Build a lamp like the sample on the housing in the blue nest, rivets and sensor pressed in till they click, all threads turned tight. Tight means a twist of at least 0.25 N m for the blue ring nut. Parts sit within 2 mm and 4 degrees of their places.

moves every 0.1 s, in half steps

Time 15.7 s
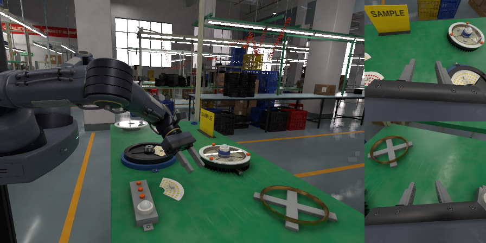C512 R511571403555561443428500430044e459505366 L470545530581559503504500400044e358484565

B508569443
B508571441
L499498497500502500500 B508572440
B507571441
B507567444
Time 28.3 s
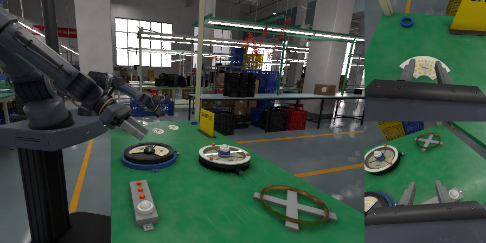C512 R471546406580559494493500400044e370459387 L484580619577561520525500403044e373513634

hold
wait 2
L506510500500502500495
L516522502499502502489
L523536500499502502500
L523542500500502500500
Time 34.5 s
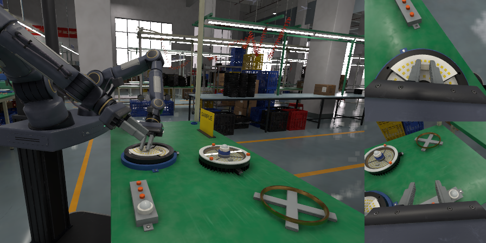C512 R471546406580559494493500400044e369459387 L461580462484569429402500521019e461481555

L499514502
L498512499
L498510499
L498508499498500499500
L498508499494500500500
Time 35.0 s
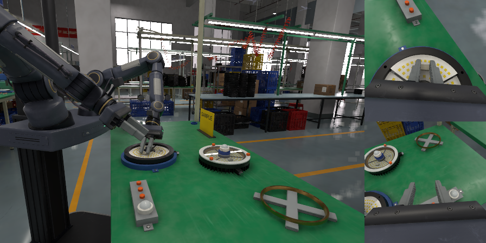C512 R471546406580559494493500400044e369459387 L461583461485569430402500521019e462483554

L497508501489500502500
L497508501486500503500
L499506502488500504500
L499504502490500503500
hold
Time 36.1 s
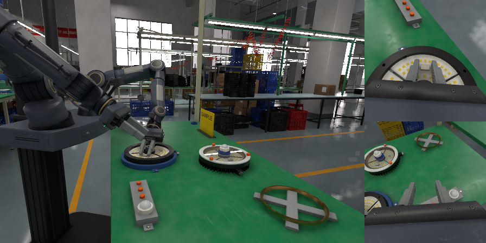C512 R471546406580559494493500400044e369459387 L461585462483561423402500521032e464494563

L497500501
L497496501
L497480501
L497460501
L497440501
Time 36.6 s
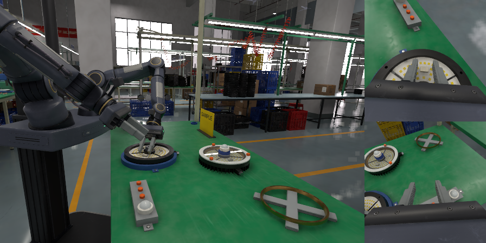C512 R471546406580559494493500400044e369459387 L461581462483561423402500521032e463490563

L497428501
L497434501
L499450502
L499472502
hold
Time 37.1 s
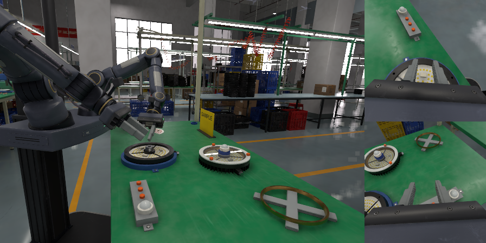C512 R471546406580559494493500400044e369459387 L461567462483562423402500521032e458477562

hold
hold
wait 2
B504495500
B511488500
B520478501
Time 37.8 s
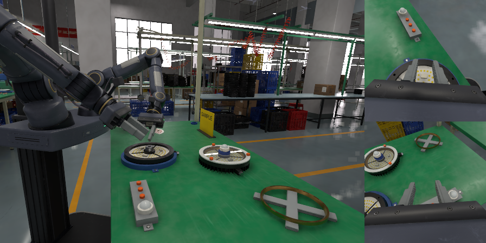C512 R472545404581559494493500400044e371459385 L462567460483561423402500521032e460477560

B527470501
B534462502
B539457501
B543452502
L498498499 B544450502
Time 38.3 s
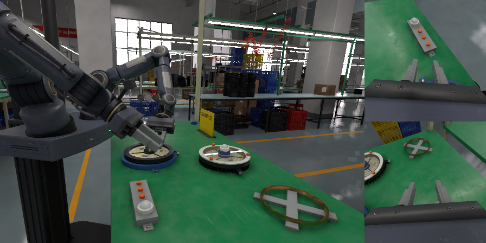C512 R484546384580559495493500400044e385459362 L474568440483561423402500521032e473477537

B545449502
B545450501
B542453501
B539457501
B533463501
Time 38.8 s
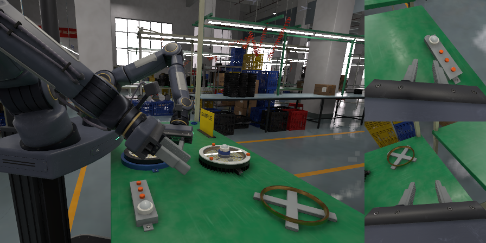C512 R503546352580559495494501400044e402459333 L493568408484562423402499520032e489477509

B527470501
B520478501
B512488501
hold
hold
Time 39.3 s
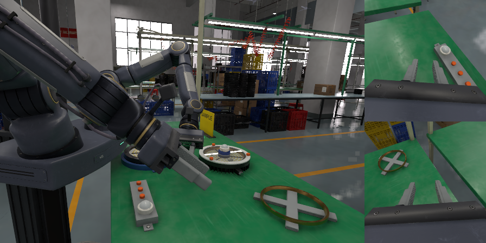C512 R510546341580559496494501400044e409459322 L499568397484562423402500520032e495477498

hold
hold
hold
hold
hold
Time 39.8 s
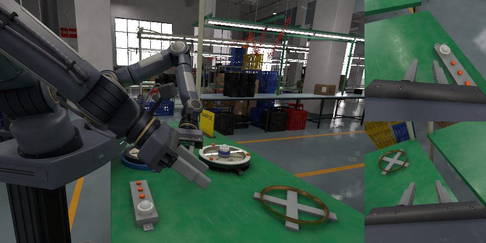C512 R510546342580559496494500400044e409459322 L499567398484561423402500520032e495477498

R514504508 L518498505500490500497
R533512515500502500493 L541500509500478500500
R555520523500504500500 L571502517498464499500
R568524528498506499486 L589502519498454499493
R579528535 L605500523499446497500
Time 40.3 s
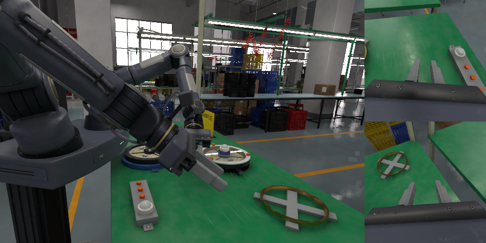C512 R521550346580559494492500400044e421464321 L512568400502561421400500497022e496480504

R585532535501506498479 L616500527499440497495
R587532536501506498500 L621502531496436499500
R587534536500506500494 L623502532496434499496
R585532535498506499500 L620502533499436497500
R589532536499506497493 L622500534499436497496
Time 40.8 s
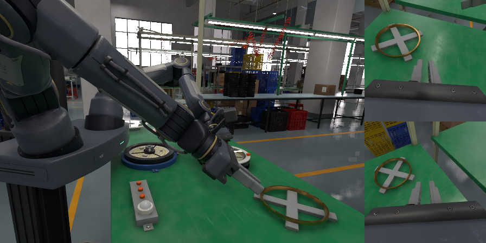C512 R544559355580559489487500401017e445477325 L543569408544560433417500445013e498495512

R587532536501506498500 L620500533499436497500e516550480
R587530536501506498497 L620500533497434497500e518542464
R586532533500506500500 L616500534497436497500e519536450
R584534532498506499495 L613504535499438497492e519536441
R575542529 L600516530499444497500e518542432
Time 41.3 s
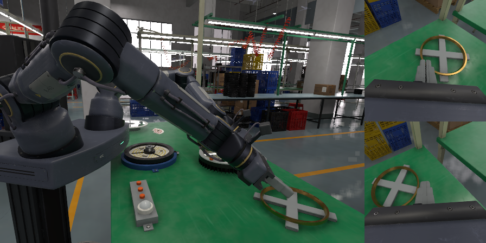C512 R567568364580558485482500402000e465490337 L574570417574558467459500409000e502505503

R560550521501504498500 L584528522499454497500e514550435
R536548507 L553538512499474497500e510546452
R516538502 L525538503501490498500
R503522499 L504526500
R498506499 L500506496
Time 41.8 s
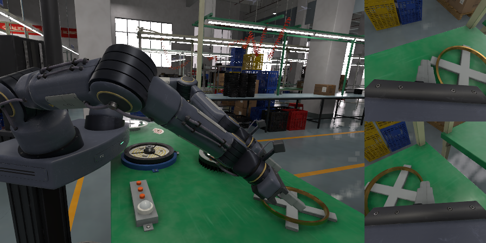C512 R576579367580558484480500402000e472502343 L587579421580558484480500402000e504514494

hold
hold
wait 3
R498496499 L497498501
hold
hold
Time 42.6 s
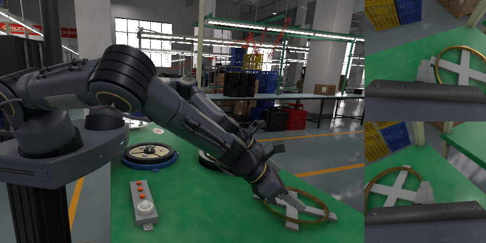C512 R576579366580558484480500402000e472501343 L587579420580558484480500402000e504515493

hold
R508516490 L509514488
R518534481 L519532477
R519548479 L519546477
R512544485 L513546483
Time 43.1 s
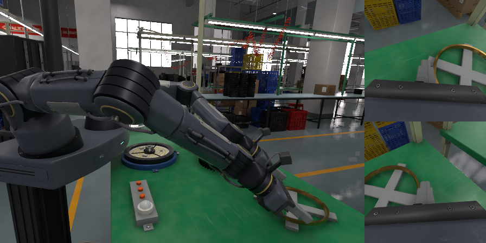C512 R579586363580558484480500402000e473507344 L590586417580558484480500402000e505519488

R504528500 L503528486
R502508511 L497508486
R502498518 L494498487
R501498515 L494496487
R499498513 L496498488
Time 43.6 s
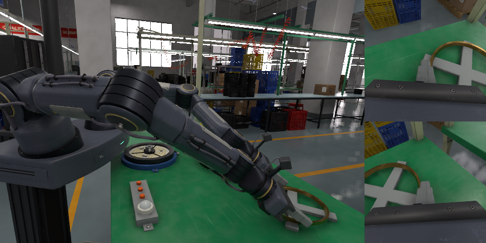C512 R580588365580558483479500402000e474511346 L591588414580558484480501402000e504522483

R499498515 L494498487498500499500
R501498515500498500500
hold
hold
hold
R499476515 L492474486
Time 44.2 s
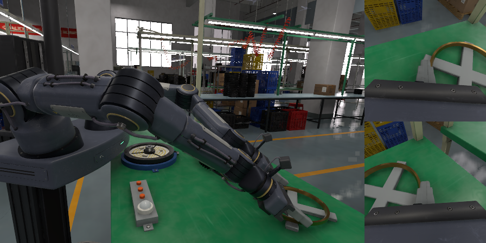C512 R580588365580557482479499402000e475511347 L591588414581557485482501402000e504523483

R499450515 L492448486
R499418515 L492418488
R498404516 L490404488
R500394517 L492396488
R501396515 L492396486
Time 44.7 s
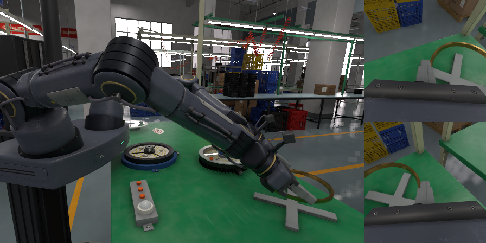C512 R580570365580558482479499402000e472496346 L591570414581557486482501402000e505510486

R501410515 L492412486
R498436516 L492436488
R498464516 L492464488
hold
L492496486
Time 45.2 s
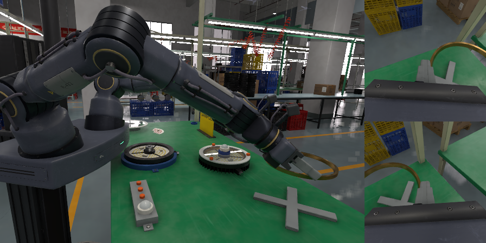C512 R580556365580558482479499402000e470487346 L591556414581557486482501402000e504502487

R501496515 L492496486
hold
B497501501
B490504503
B481508506
B473511509
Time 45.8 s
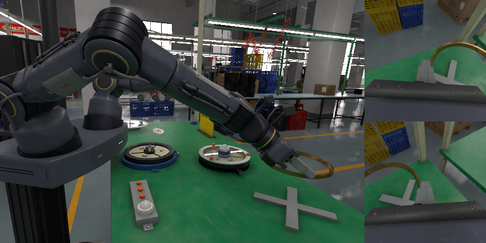C512 R578556368580558482480499402000e467486349 L588556417581557486483501402000e500502490

B465514512
B458516514
B452519516
B447521518
B442523520
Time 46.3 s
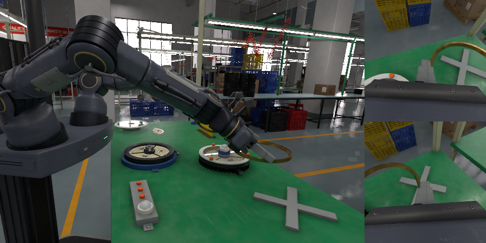C512 R563556388581558486484499401000e451486365 L571556437581557490487501401000e477502509

B437525521
B433526522
B431527523
B430527524
B431527523
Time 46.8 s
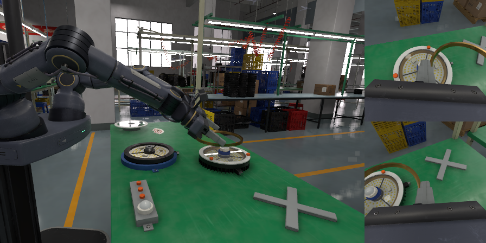C512 R533556424581558493493498400000e426486390 L536556474582557497496501400000e440502534

B432526522
B433526522
B438524521
B441523520
B446521518
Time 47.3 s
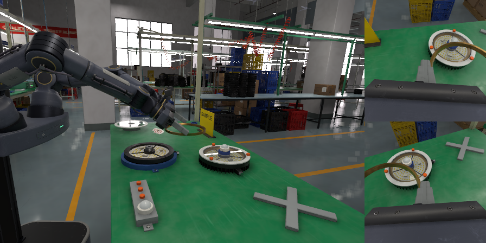C512 R506556450582558499500498400000e399487411 L506556500582557503503501400000e402502556

B451519516
B459517514
B465514512
B473511510
B481507507
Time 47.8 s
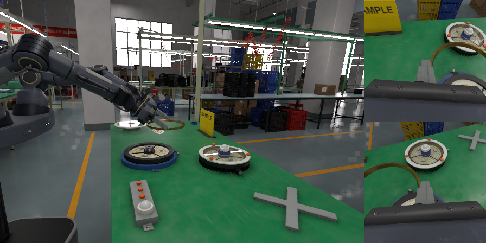C512 R485556469582558503505498400000e382487423 L482556519582557507508501400000e378502568

B489505504
hold
hold
hold
hold
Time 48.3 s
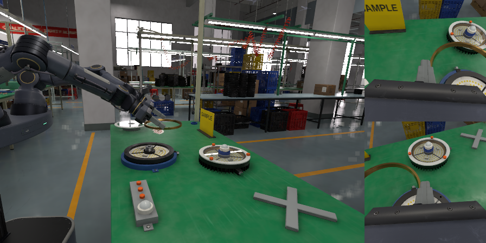C512 R482556472582558504506498400000e380487425 L478556522582557508509501400000e375502570

hold
hold
hold
R481510499503502499500 L490510470498510499500
R464526482503508499500 L484524453498516499500
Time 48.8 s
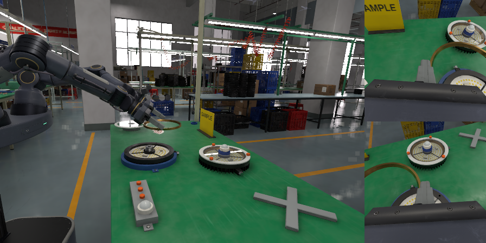C512 R481557471582557503505498400000e380487424 L478557522582557507508501400000e375502570

R444542461503516499500 L477544431497524501500
R436552450504520500500 L473552419496528500500
R428560442504522500500 L470562411496530500500
R433560446504522501500 L469560413498530499500
R452552464502516501500 L477554431498524499500
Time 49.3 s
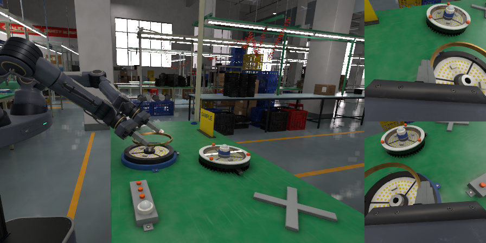C512 R464572455581557486484499401000e378490415 L472572504581557490486502401000e376510567

R469544481502510501500 L485544449496516500500
R485524499 L491524469496510500500
R495508509 L491508479
R497498514503498499500
hold
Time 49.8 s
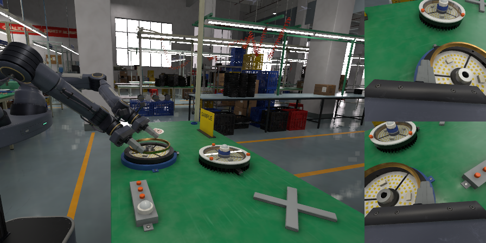C512 R462577452580557483480499402000e378494413 L472576501581557486482501402000e377514565

R499496515
L491500486
R494502515502496505500 L487506489497504507500
R489506517504496512500 L482512491497504514500
R491508518504498512500 L485512490498504512500
R496510516503498508500 L490512488499504508500
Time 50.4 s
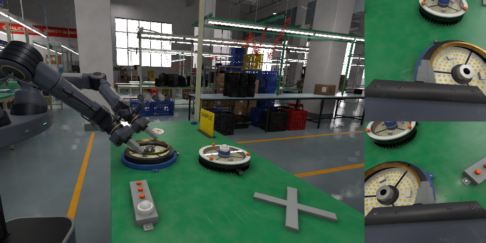C512 R461578452576562483480498402000e378493414 L470579501577562486482500402000e377513564

R499510515 L492510486
R499506513 L493508484
R501504513 L495506485
R503504514503496497500 L498504484496502499500
R503502514502496494500 L497504486495504496500
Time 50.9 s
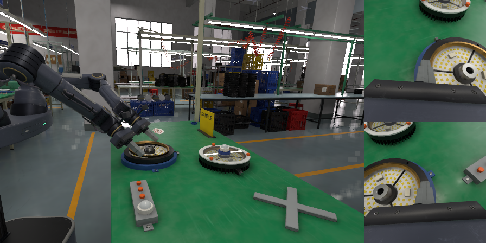C512 R461581452576563483480498402000e379494414 L471581501577563487483501402000e377514563

R501502513503496493500 L493502484496504494500
R499500515501498492500 L492502486496504494500
R497500514501498492500 L491502484494504493500
R497498514501498492500 L491500486494504493500
R497500514 L491500486
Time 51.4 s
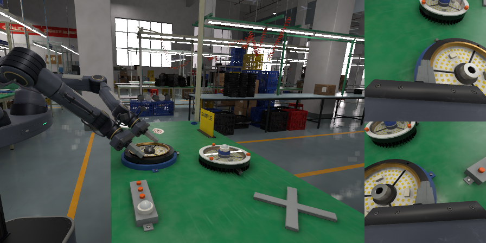C512 R461582452579558482479498402000e379497414 L471582501580558486482500402000e377517565

hold
R499498515503496499500
hold
hold
R497496507 L493498491
R496496500 L494498498
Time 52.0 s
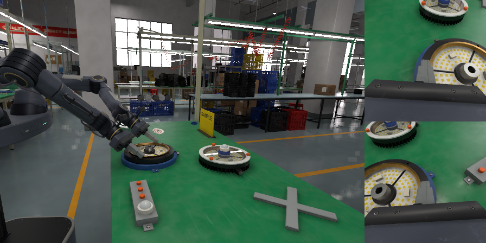C512 R461582452580557482480498402000e379498414 L471582501580558485482500402000e377518565

R494496493 L496498505
R494496489 L498496512498502499500
L499496513
hold
R498498499
